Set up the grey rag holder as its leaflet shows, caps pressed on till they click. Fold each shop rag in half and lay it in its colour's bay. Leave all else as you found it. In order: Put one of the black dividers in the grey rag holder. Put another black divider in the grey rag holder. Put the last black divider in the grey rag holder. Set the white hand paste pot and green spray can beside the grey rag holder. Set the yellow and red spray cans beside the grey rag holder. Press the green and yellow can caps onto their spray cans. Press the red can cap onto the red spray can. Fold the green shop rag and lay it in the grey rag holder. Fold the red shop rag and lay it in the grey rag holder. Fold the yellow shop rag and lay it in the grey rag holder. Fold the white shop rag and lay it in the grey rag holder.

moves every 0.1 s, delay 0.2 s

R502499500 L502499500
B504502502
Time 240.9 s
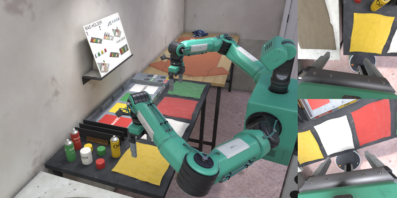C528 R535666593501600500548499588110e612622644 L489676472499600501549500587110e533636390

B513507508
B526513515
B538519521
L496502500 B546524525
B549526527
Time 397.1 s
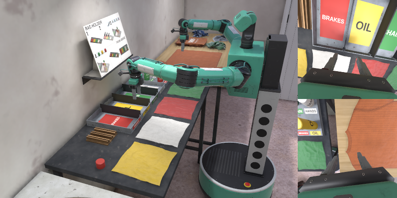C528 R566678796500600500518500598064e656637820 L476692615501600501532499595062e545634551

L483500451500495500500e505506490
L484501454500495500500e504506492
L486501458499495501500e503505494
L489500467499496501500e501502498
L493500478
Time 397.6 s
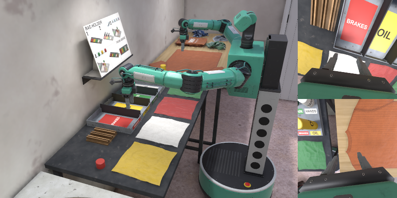C528 R566678796500600500518500598064e656637820 L467693589501600501522499597062e549637544

L497499488500499500500
hold
hold
hold
hold
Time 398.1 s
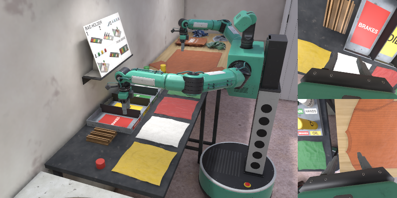C528 R566678796500600500518500598064e656637820 L464693578500600501518499598062e550638542

hold
L501499502
hold
hold
hold
B500502500
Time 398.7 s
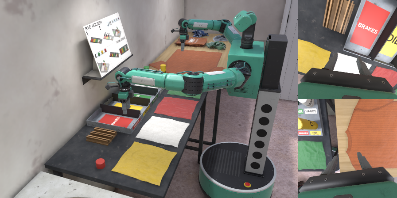C528 R566678796500600500518500598064e656637820 L464693578500600501518499598062e550638542

B500509500
L501499500 B500521500
B500533500
B500544500
B500552500
B501559500
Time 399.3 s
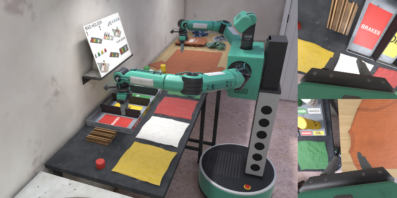C528 R564679790500600499518500598064e653637812 L461693572500600500519500598062e547638535

B501563500
B500565500
B500564500
B500560500
B500555500
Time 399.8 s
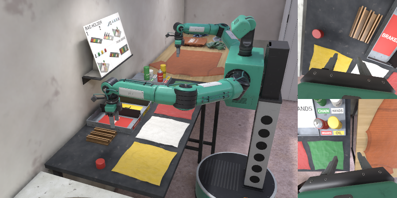C528 R552678759500600500518500598064e642637782 L450693541500600501518499598062e536638505

B500548500
B500538500
B500526500
B500514500
hold
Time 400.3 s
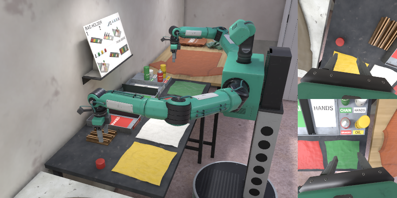C528 R543678732500600500518500598064e633637756 L440694514500600501518499598062e527638479

hold
hold
hold
hold
R501499500 L500504498
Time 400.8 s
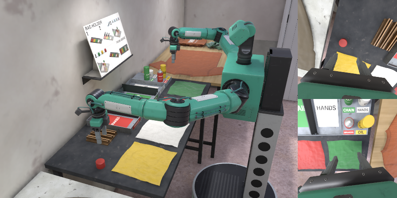C528 R542679730500600500518500598064e631637753 L439693512500600500519499598062e526638475

L499509498
L496517496
L494526493
L492534491500500501500
R501499499 L491537490
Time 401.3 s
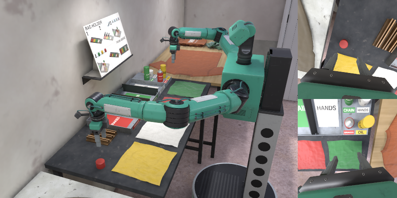C528 R542678730500600500518500598064e631637753 L438698511500600501519499598062e525640476

L493535492e492511508
L496531495
L499525498
L501522499
L501519500
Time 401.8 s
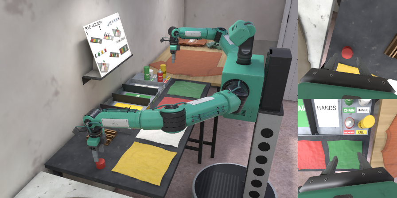C528 R542678729500600500518500598064e631637753 L434717506500600501519499598062e522646478

L501518500
L501515500
L501511500
L501505500
hold
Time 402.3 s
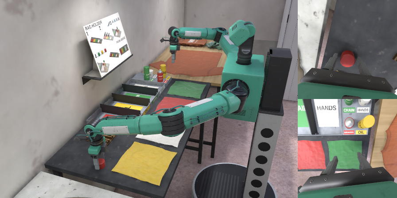C528 R542678729500600500518500598064e631637753 L434728506500600501518499598062e521651479

hold
L501499500500500500497
L501499500500500500496
L501499500500500501497
hold
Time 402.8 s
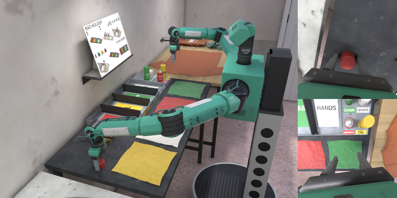C528 R542678729500600500518500598064e631637753 L434730506500600501518499598058e521652479

L502498500500500500497
hold
L501499500500500500497
hold
L501499500500500500497
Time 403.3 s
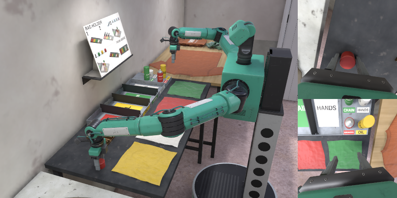C528 R542678729500600500518500598064e631637753 L434729506499600501519499598050e521652478

hold
L501499500500500500497
hold
L501499500500500500497
hold
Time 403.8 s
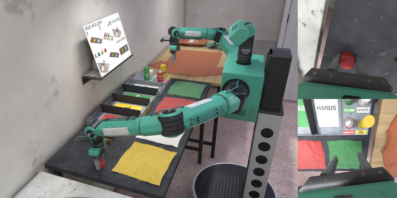C528 R542678729500600500518500598064e631637753 L434729506500600501518499598044e521652479

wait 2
L501493500
L501486501e500493502
L502475502e502489500
L503466504e503488499
L506461510e502486500
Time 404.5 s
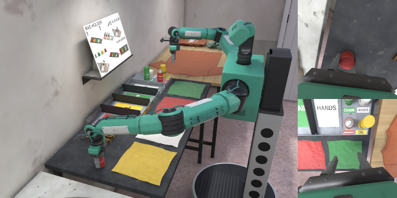C528 R542678729500600500518500598064e631637753 L434726506500600501519499598043e521650478

L510461519500501500500e501486501
L515466529500502500500e501486502
L519472536500502500500e499487504
L520475540500502499500e498488507
L520476541500502499500e496490509
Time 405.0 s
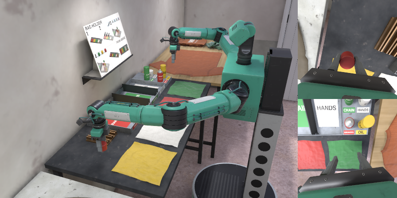C528 R542678729500600500518500598064e631637753 L438707517499600501520500598043e523643477

L521478541500502499500e495489511
L521478541500503500500e495488512
L520479541500503500500e493489515
L520481542500502500500e492489517
L520484544500502500500e491489520
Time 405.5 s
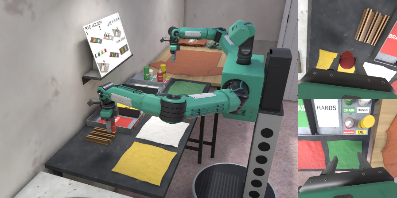C528 R542678730500600500518500598064e631637753 L448695539500600500525500597043e522636481

L519486545500503500500e490489523
L519489546500503499500e489491526
L519492546500503499500e489492527
L518495546500503500500e489493529
L517495546501503500500e489493531
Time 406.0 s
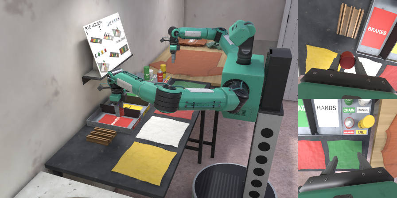C528 R542678730500600500518500598064e631637753 L457688564500600500529500596043e517630491

L518496546501503500500e490493532
L518496547500503500500e490494535
L518496547500503500500e491495537
L517496546501503500500e492496537
L517495546501503500500e494495538
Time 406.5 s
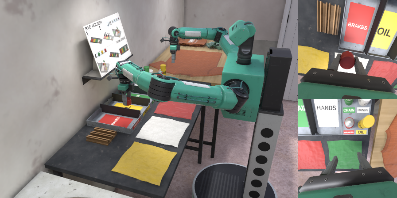C528 R542678730500600500518500598064e631637753 L466686590500600499535500594043e512626507

L517495546
L516496542500502501500
L514497535500503501500
L510497524
L506498515e500498516
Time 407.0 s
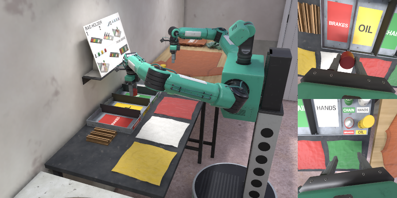C528 R542678730500600500518500598064e631637753 L473684615500600500539500592043e508623526

L503499506
hold
hold
hold
hold
hold
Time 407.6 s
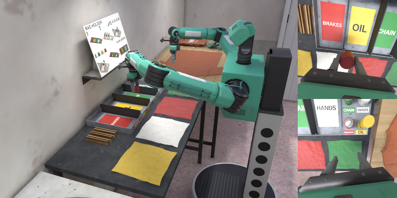C528 R542678730500600500518500598064e631637753 L475684621500600500540500592043e508622533

L500499497
hold
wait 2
B500499499
B500497492
B500492479
